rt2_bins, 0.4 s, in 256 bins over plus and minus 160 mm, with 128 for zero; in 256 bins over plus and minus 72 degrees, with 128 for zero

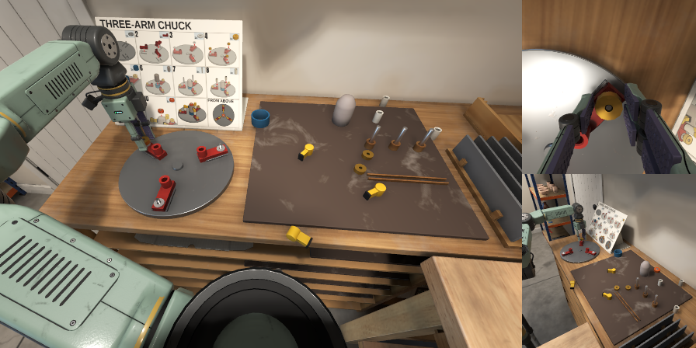R 725 299 908, 0 0 -100, 100 8 0, 36. Camera 232 -4 1337, 63 -4 -78, -6 -100 0

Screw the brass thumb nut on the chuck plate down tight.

0 128 127 128 128 128 188 179
